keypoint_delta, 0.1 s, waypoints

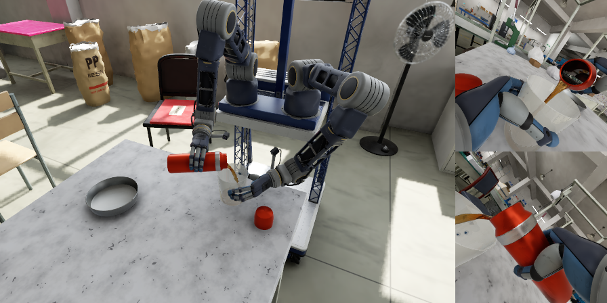R -91 546 689, -11 78 -61, 0 -62 -79, 40, tips 12 11 103, 17 64 105, 4 63 106, -11 67 102. L 22 613 690, -94 17 29, 30 0 95, 81, tips 13 18 99, 18 -89 104, 3 -83 105, -10 -81 102. Camera 690, 0 57 82, 100 1 0

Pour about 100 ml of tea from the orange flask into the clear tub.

R500500500502491489501510512t501536490i500477494m500486494r501493499 L500499499t500498501i500500500m500501500r500501500
